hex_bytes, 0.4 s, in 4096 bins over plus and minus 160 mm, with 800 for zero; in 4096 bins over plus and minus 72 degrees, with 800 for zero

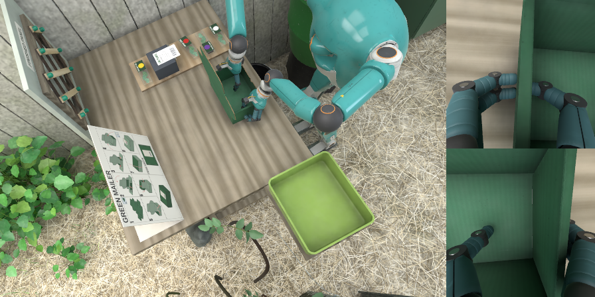R -101 1230 867, -23 97 -1, -44 -9 90, 86, tips 0 -52 146, 12 51 147, -12 52 146. L -35 1237 676, -51 84 -21, -44 -4 90, 6, tips 0 11 127, 12 -11 129, -12 -12 129. Base. Camera 1254, -10 92 39, 99 11 0

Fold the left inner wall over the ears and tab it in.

81880B7B180080080041D8007D37FE80082E8008008238008277F87B2809803813FFF8007E57F180080E7FE8008187F8800800800
